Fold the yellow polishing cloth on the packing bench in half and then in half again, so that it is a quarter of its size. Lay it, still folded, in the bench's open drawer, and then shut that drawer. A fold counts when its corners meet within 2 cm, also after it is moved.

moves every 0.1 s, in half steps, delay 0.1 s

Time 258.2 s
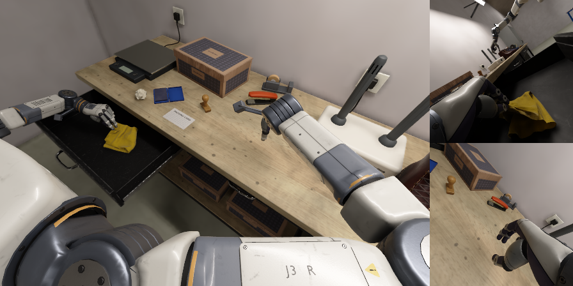C550 R546621362502600509531491595033t515522625i524571625m506571625r490540566l479539560e558561255 L387671412557581484422559521000t515460626i525452625m507449626r490458556l478458551e323618357

L500500502r499499500
hold
hold
hold
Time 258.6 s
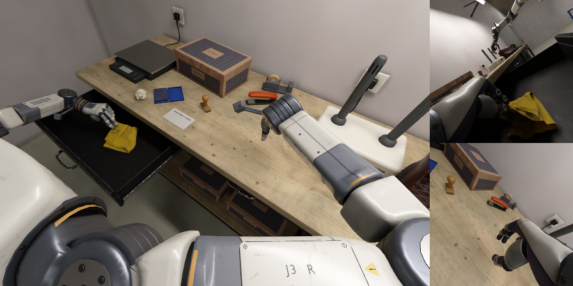C550 R546621362502600509531491595033t515522625i524571625m506571625r490540566l479539560e558561255 L387671412557581484422559521000t515460626i525452625m507449626r490457556l478458551e323618356

L507486497501500504500
L513470494504500511500
L518450489505500517500
L523434486506500521500e458450497
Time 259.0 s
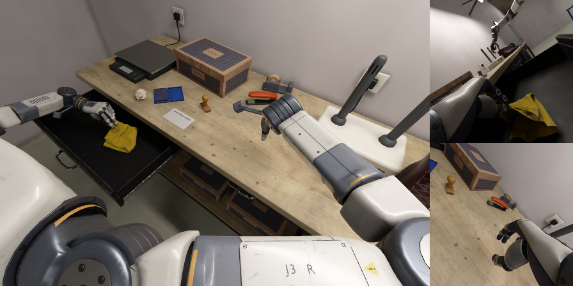C550 R546621362502600509531491595033t515522625i524571625m506571625r490540566l479539560e558561255 L388668412554583485420556522000t515460626i525452625m507449626r490457556l478458551e320616356

L523418484506500521500e459442501
L521410485506502521500e465442502
L515408486505502517500
L508406487503502515500
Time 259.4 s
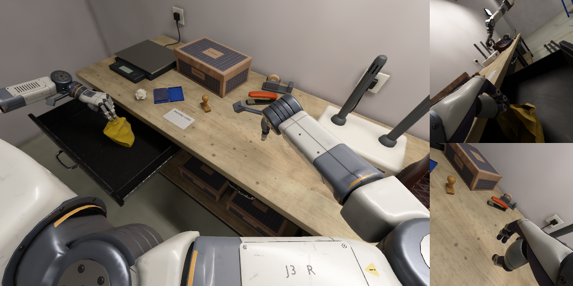C550 R546621362502600509531491595033t515522625i524571625m506571625r490540566l479539560e558561255 L392652409540591489413542525000t515460625i525452625m507449626r490457556l478458551e312605356

L502406486504502513500
L498406487504504513500
L500404488504504511500
L502406488502502511500
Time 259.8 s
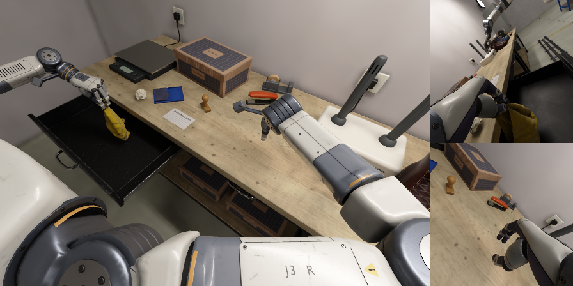C550 R546621362502600509531491595033t515522625i524571625m506571625r490540566l479539560e558561255 L392632406530595491409531527000t515460625i525452625m507449626r490457556l478458551e309596356

L504406487503502509500e498466510
L507408485501502504500e504470513
L509410483e506474513
L511410484498504500500
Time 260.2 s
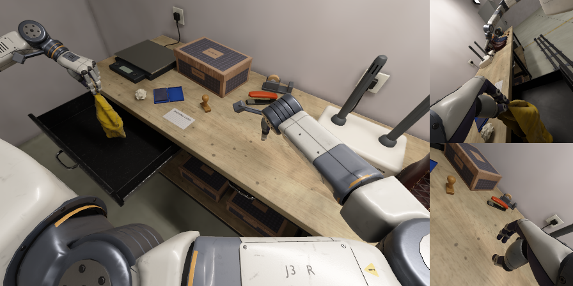C550 R546621362502600509531491595033t515522625i524571625m506571625r490540566l479539560e558561255 L393613404524597493408525529000t515460625i525452625m507449626r490457556l478458551e308590358

L511410484
L513410484
L513418484500502500500
L511430486
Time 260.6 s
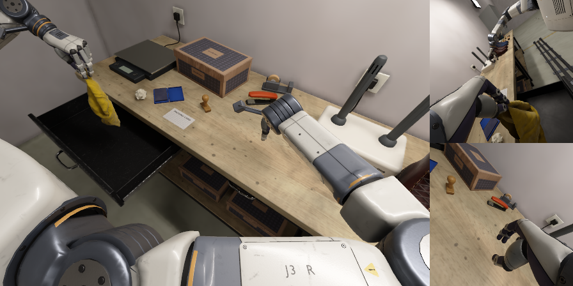C550 R546621362502600509531491595033t515522625i524571625m506571625r490540566l479539560e558561255 L395594400524597492408526531000t515460625i525452625m507449626r490457556l478458551e311586362

L508446489500502500500
L505462493
L503480496
L500494500
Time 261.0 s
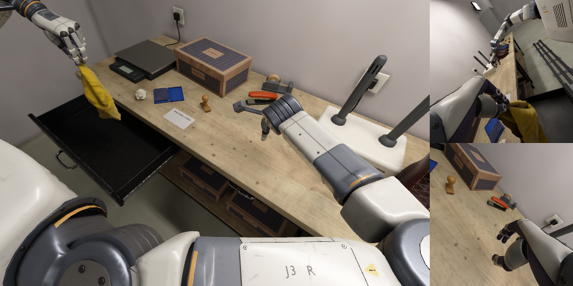C550 R546621362502600509531491595033t515522625i524571625m506571625r490540566l479539560e558561255 L397582397524597492409525532000t515460625i525452625m507449626r490457556l478458551e314583365

hold
hold
hold
hold
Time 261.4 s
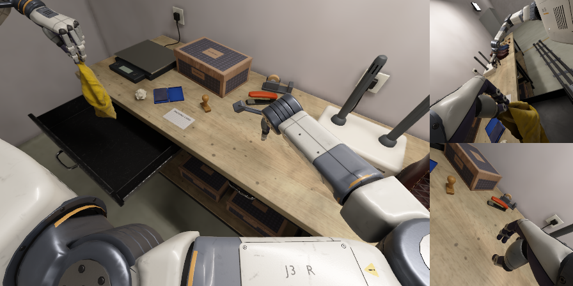C550 R546621362502600509531491595033t515522625i524571625m506571625r490540566l479539560e558561255 L397581397524597492409525532000t515460625i525452625m507449626r490457556l478458551e315583366

hold
hold
hold
hold
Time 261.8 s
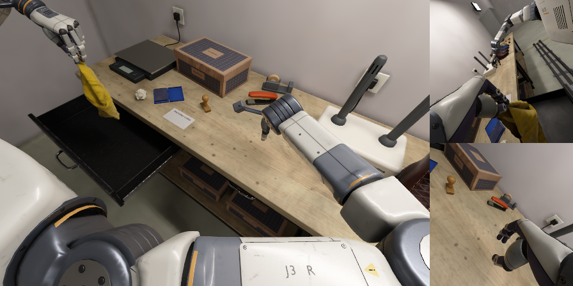C550 R546621362502600509531491595033t515522625i524571625m506571625r490540566l479539560e558561255 L397581397524597492409525532000t515460625i525452625m507449626r490457556l478458551e315583365

hold
hold
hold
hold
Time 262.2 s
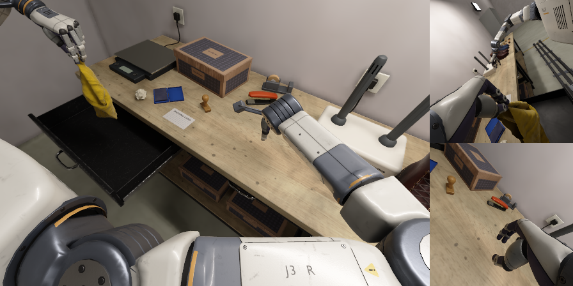C550 R546621362502600509531491595033t515522625i524571625m506571625r490540566l479539560e558561255 L397581397524597492409525532000t515460625i525452625m507449626r490457556l478458551e315583365

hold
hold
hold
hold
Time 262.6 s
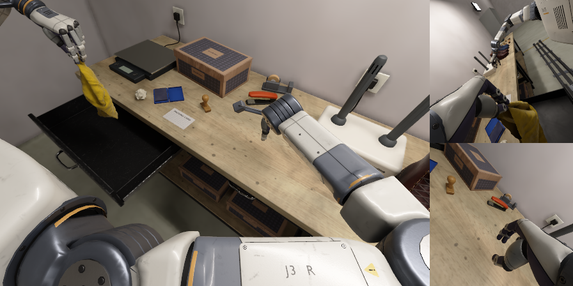C550 R546621362502600509531491595033t515522625i524571625m506571625r490540566l479539560e558561255 L397581397524597492409525532000t515460625i525452625m507449626r490457556l478458551e315583365

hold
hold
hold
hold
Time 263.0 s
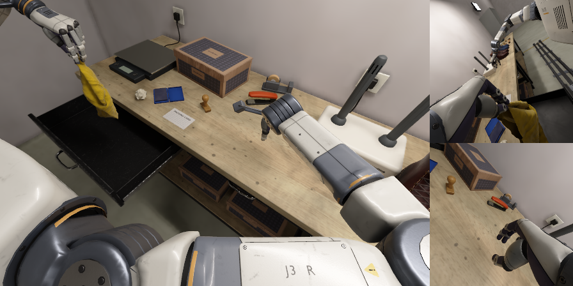C550 R546621362502600509531491595033t515522625i524571625m506571625r490540566l479539560e558561255 L397581397524597492409525532000t515460625i525452625m507449626r490457556l478458551e315583365

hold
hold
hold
B499495493
B496483478
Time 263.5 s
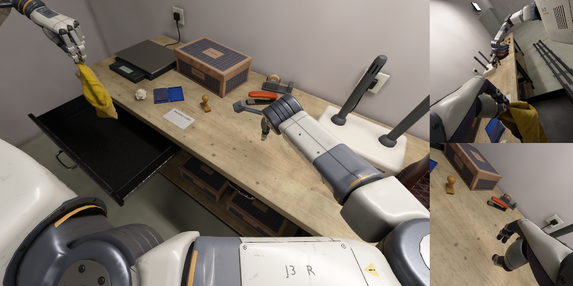C550 R546621362502600509531491595033t515522625i524571625m506571625r490540566l479539560e558561255 L397581397524597492409525532000t515460625i525452625m507449626r490457556l478458551e315583365

B492469461
B490458447
B491454441
B493455442
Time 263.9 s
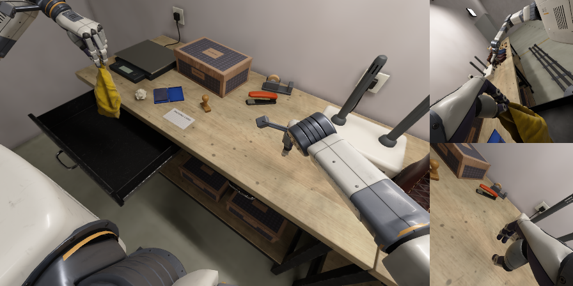C550 R564621341504600508541491591033t515522625i524571625m506571625r490540566l479539560e566561233 L420581392523597489413526541000t515460625i525452625m507449626r490457556l478458551e336583368

B496462450
B498474465
B499488483
hold
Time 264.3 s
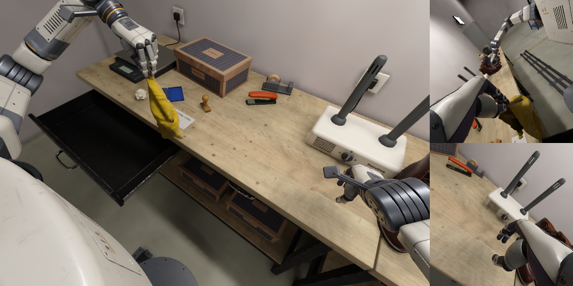C550 R591622307504600509554491583033t515522625i524571625m506571625r490540566l479539560e574562201 L456581379520597486420525554000t515460625i524452625m507449626r490457556l478458551e367583370

hold
hold
hold
hold
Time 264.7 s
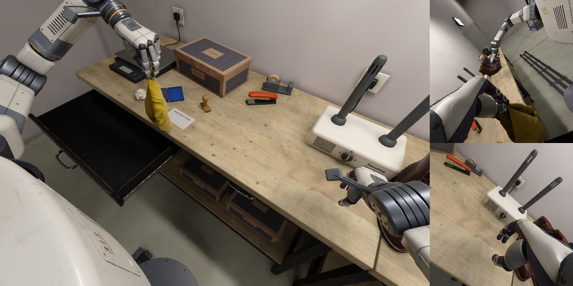C550 R590621307504600508555491583033t515522625i524571625m506571625r490540566l479539560e574561200 L456581380521597485420526555000t515460625i524452625m507449626r490457556l478458551e368583370

hold
hold
hold
hold
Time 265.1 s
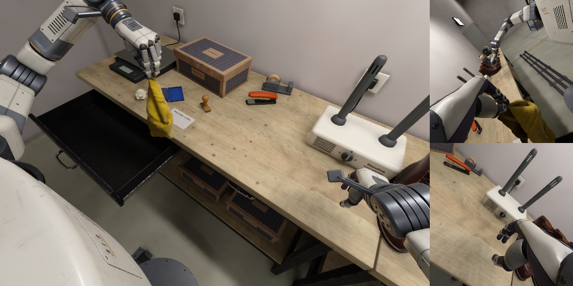C550 R591621307504600508555491583033t515522625i524571625m506571625r490540566l479539560e574561200 L457581379521597486420525555000t515460625i524452625m507449626r490457556l478458551e368583370

hold
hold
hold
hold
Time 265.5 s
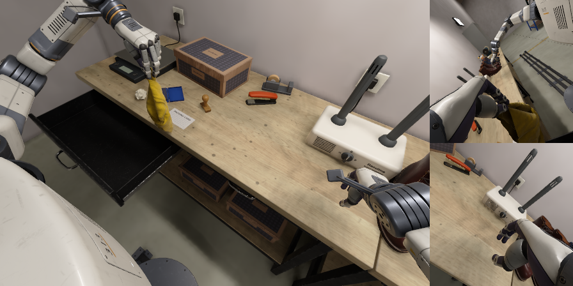C550 R591621307504600508555491583033t515522625i524571625m506571625r490540566l479539560e574561200 L456581379521597486420525555000t515460625i524452625m507449626r490457556l478458551e368583370

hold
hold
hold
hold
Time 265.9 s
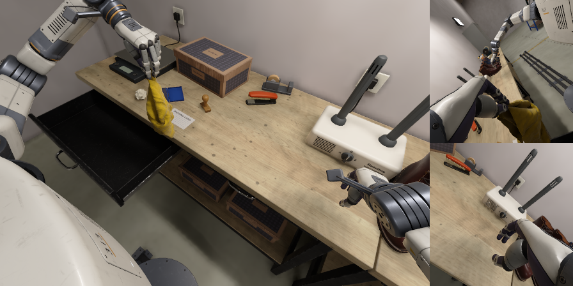C550 R590621307504600508555491583033t515522625i524571625m506571625r490540566l479539560e574561200 L456581379521597486420525555000t515460625i524452625m507449626r490457556l478458551e368583370

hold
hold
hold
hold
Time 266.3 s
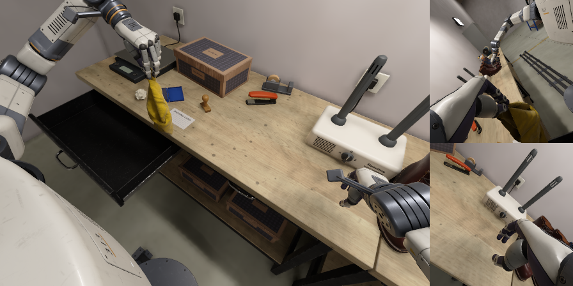C550 R590621307504600508555491583033t515522625i524571625m506571625r490540566l479539560e574561200 L456581379521597486420525555000t515460625i524452625m507449626r490457556l478458551e368583370

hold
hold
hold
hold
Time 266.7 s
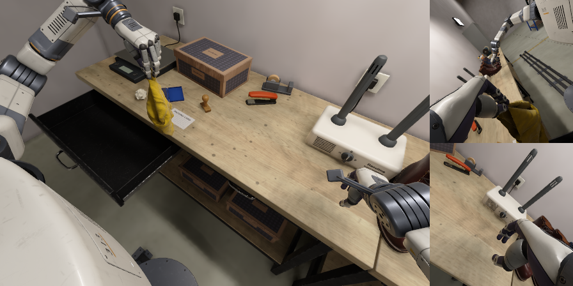C550 R590621307504600508555491583033t515522625i524571625m506571625r490540566l479539560e574561200 L456581379521597486420525555000t515460625i524452625m507449626r490457556l478458551e368583370

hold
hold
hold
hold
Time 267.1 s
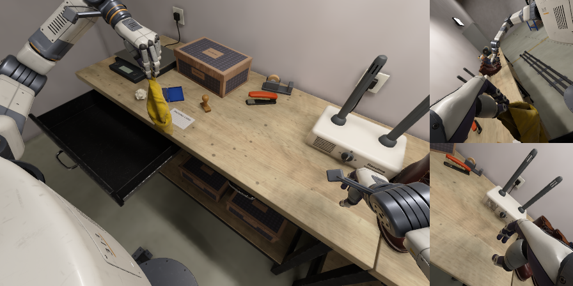C550 R590621307504600508555491583033t515522625i524571625m506571625r490540566l479539560e574561200 L456581379521597486420525555000t515460625i524452625m507449626r490457556l478458551e368583370

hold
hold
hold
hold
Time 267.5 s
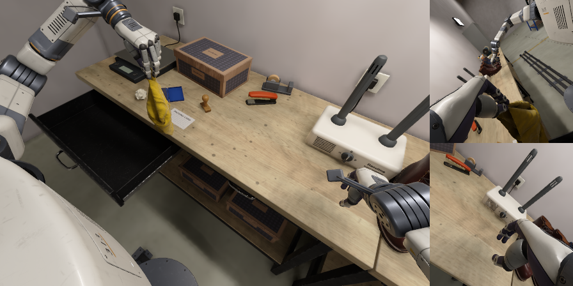C550 R590621307504600508555491583033t515522625i524571625m506571625r490540566l479539560e574561200 L456581379521597486420525555000t515460625i524452625m507449626r490457556l478458551e368583370

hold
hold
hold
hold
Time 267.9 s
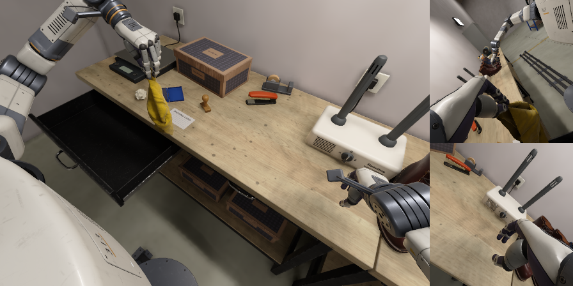C550 R590621307504600508555491583033t515522625i524571625m506571625r490540566l479539560e574561200 L456581379521597486420525555000t515460625i524452625m507449626r490457556l478458551e368583370

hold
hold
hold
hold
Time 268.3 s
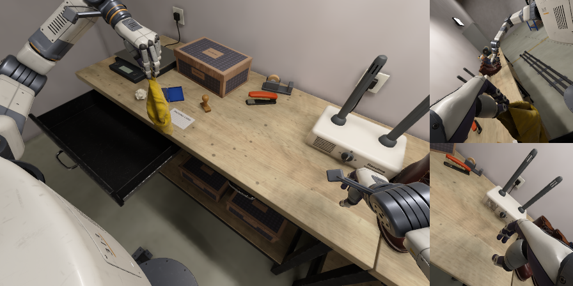C550 R590621307504600508555491583033t515522625i524571625m506571625r490540566l479539560e574561200 L456581379521597486420525555000t515460625i524452625m507449626r490457556l478458551e368583370

L513500498
L527500497502500502500
L543500496503500505500
L556500496505500507500
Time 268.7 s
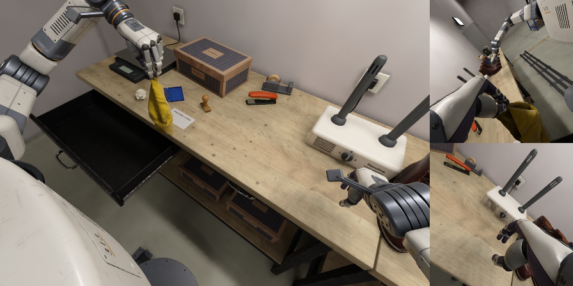C550 R590621307504600508555491583033t515522625i524571625m506571625r490540566l479539560e574561200 L459581379520597486420525555000t515460625i524452625m507449626r490457556l478458551e371583371

L568500494505498507500
L578500494505498507500
L584500499505498507500
L587502503507498507500
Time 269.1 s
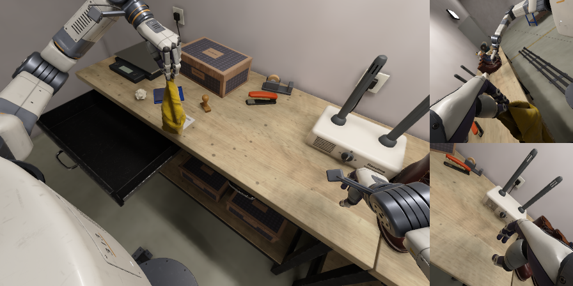C550 R590621307504600508555491583033t515522625i524571625m506571625r490540566l479539560e574561200 L472581378515598489418519555000t515460625i524452625m507449626r490457556l478458551e384582376

L586502509507498507500
L585504513506498509500e584478507
L584504519506498509500e583472503
L581506525507498507500e586472499
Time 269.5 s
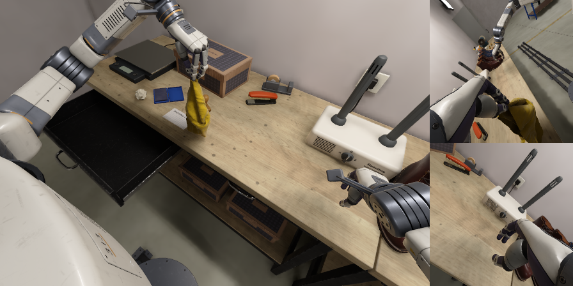C550 R591621307504600508555491583033t515522625i524571625m506571625r490540566l479539560e574561200 L490582380509599493417511554000t515460625i524452625m507449626r490457556l478458551e402579378

L576508530507500507500e580474494
L572506531507500507500
L560506529505498505500
L550504525505498505500
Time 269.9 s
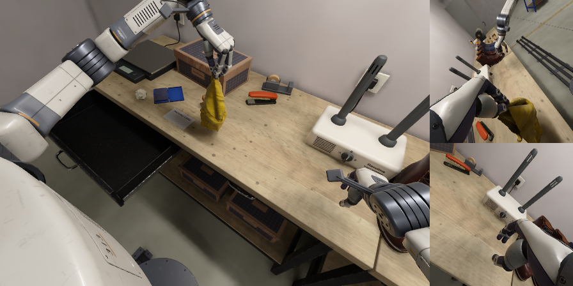C550 R591621307504600508555491583033t515522625i524571625m506571625r490540566l479539560e574562200 L506583386503600497416504554000t515460625i525452625m507449626r490457556l478458551e420573377

L537504519
L526502513
L513502508502500500500
hold
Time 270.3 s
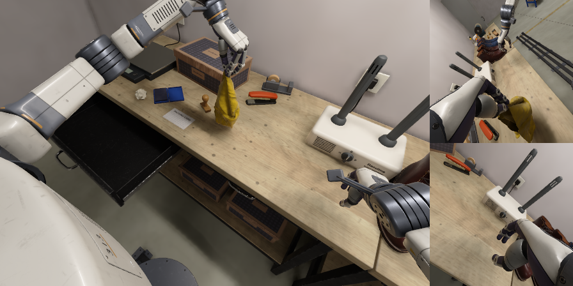C550 R591621307504600508555491583033t515522625i524571625m506571625r490540566l479539560e574562200 L515584390500600499416501554000t515460625i525452625m507449626r490457556l478458551e430569374

L500498500
hold
hold
hold
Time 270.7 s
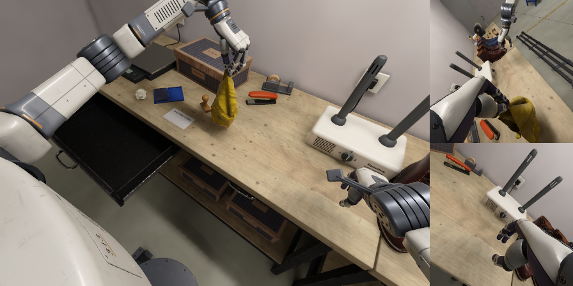C550 R590621307504600508555491583033t515522625i524571625m506571625r490540566l479539560e574562200 L515584391500600500416500554000t515460625i525452625m507449626r490457556l478458551e431569374

hold
hold
hold
hold
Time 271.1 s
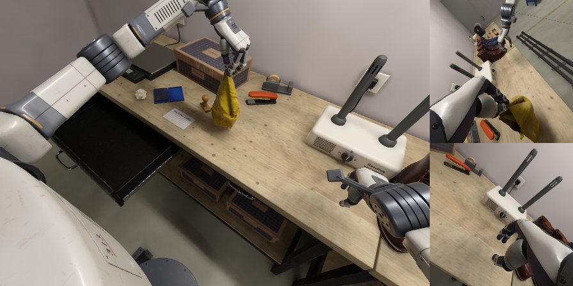C550 R590621307504600508555491583033t515522625i524571625m506571625r490540566l479539560e574562200 L515584391500600500416500554000t515460625i525452625m507449626r490457556l478458551e431569374

hold
hold
hold
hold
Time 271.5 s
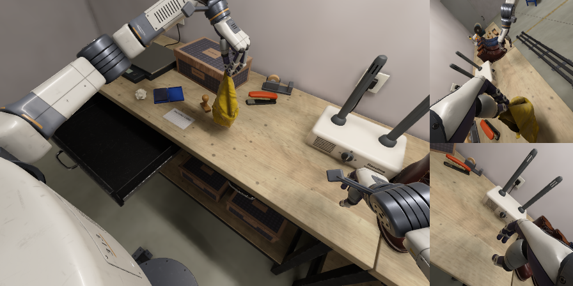C550 R590621307504600508555491583033t515522625i524571625m506571625r490540566l479539560e574562200 L515584391500600500416500554000t515460625i525452625m507449626r490457556l478458551e431569374

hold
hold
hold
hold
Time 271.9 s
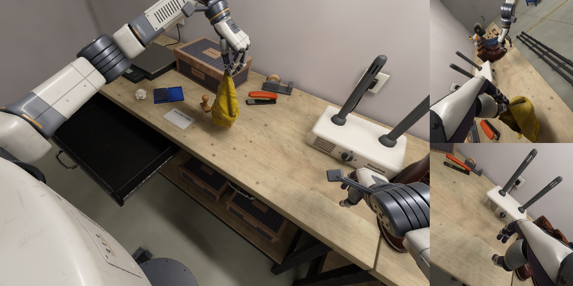C550 R590621307504600508555491583033t515522625i524571625m506571625r490540566l479539560e574562200 L515584391500600500416500554000t515460625i525452625m507449626r490457556l478458551e431569374

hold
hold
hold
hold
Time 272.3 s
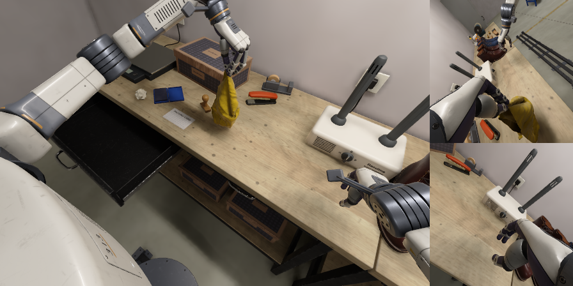C550 R590621307504600508555491583033t515522625i524571625m506571625r490540566l479539560e574562200 L515584391500600500416500554000t515460625i525452625m507449626r490457556l478458551e431569374

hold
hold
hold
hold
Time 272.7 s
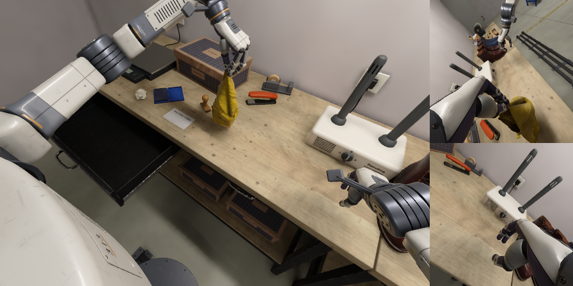C550 R590621307504600508555491583033t515522625i524571625m506571625r490540566l479539560e574562200 L515584391500600500416500554000t515460625i525452625m507449626r490457556l478458551e431569374

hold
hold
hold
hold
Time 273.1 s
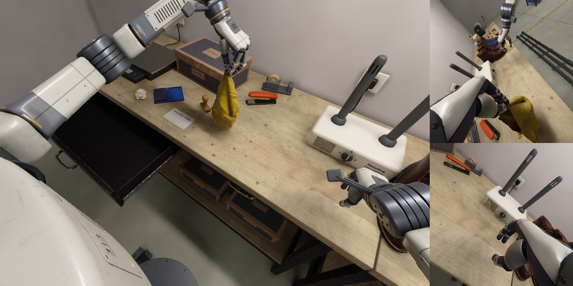C550 R590621307504600508555491583033t515522625i524571625m506571625r490540566l479539560e574562200 L515584391500600500416500554000t515460625i525452625m507449626r490457556l478458551e431569374

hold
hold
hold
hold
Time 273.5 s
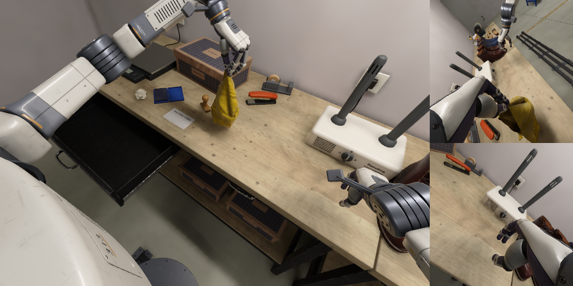C550 R590621307504600508555491583033t515522625i524571625m506571625r490540566l479539560e574562200 L515584391500600500416500554000t515460625i525452625m507449626r490457556l478458551e431569374

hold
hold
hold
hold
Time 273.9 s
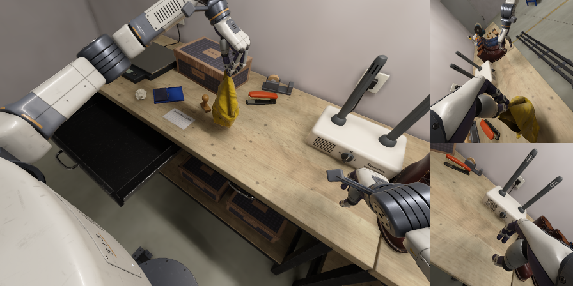C550 R590621307504600508555491583033t515522625i524571625m506571625r490540566l479539560e574562200 L515584391500600500416500554000t515460625i525452625m507449626r490457556l478458551e431569374

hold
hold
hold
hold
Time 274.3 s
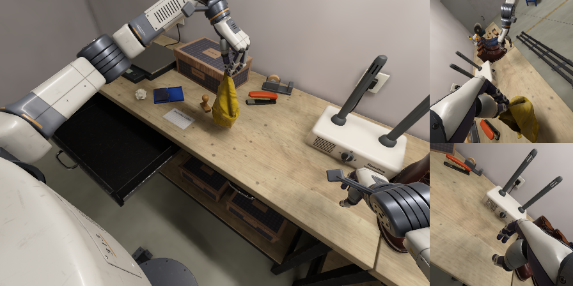C550 R590621307504600508555491583033t515522625i524571625m506571625r490540566l479539560e574562200 L515584391500600500416500554000t515460625i525452625m507449626r490457556l478458551e431569374

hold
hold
L508500491500502498500
L517502483501506496500
L529502473499512492500
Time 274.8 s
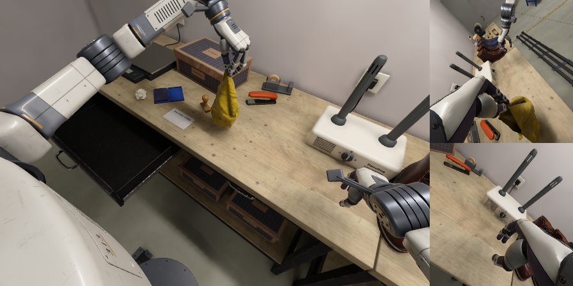C550 R590621307504600508555491583033t515522625i524571625m506571625r490540566l479539560e574562200 L516584390501600500416501554000t515460625i525452625m507449626r490457556l478458551e431569374

L537502466500514490500
L544502457500518488500
L550502450501520486500
L557502445501524484500
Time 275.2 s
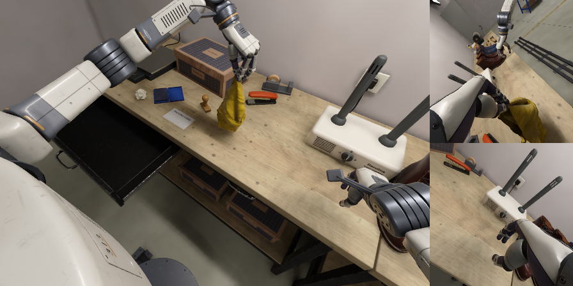C550 R590621307504600508555491583033t515522625i524571625m506571625r490540566l479539560e574562200 L523584383507600500422506562000t515460625i524452625m507449626r490457556l478458551e436571372

L559502442501524484500e540508481
L562504440499524484500e544506480
L561504442499524482500e542506479
L561506442501526482500
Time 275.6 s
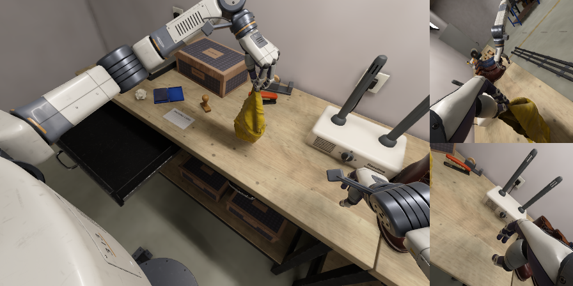C550 R590621307504600508555491583033t515522625i524571625m506571625r490540566l479539560e574561200 L536585371519598498435514575000t515460625i524452625m507449626r490457556l478458551e444573368

L559504442501526482500
L561502442501524482500
L561502444501524484500
Re500498500 L556504447501522484500e550486458
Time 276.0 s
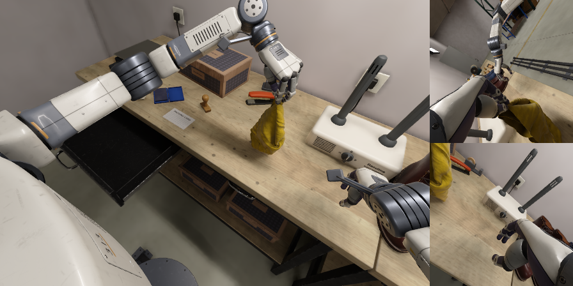C550 R590621307504600508555491583033t515522625i524571625m506571625r490540566l479539560e574561200 L550585359531595494452521585000t515460625i524452625m507449626r490457556l478458551e455574362

L552504448501522486500e542476461
L544502457500518488500e537474462
L537500466500514488500e532478467
L527502474499510492500e525482472
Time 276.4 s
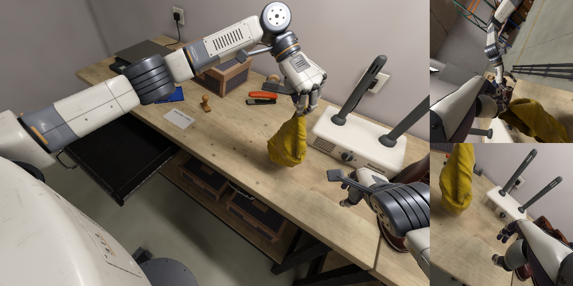C550 R591621307504600508555491583033t515522625i524571625m506571625r490540566l479539560e574561200 L561586348539592489469525592000t515460625i524453625m507449626r490457556l478458551e465569353

L519500483501508494500
L510500492
L503500496
L500500500
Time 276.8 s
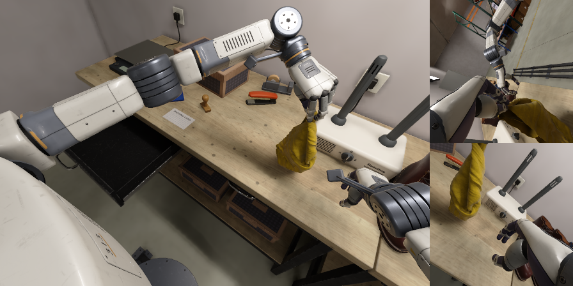C550 R591621307504600508555491583033t515522625i524571625m506571625r490540566l479539560e574561200 L565586344542590487475526593000t515460625i524453625m507449626r490457556l478458551e469567348

hold
hold
hold
hold
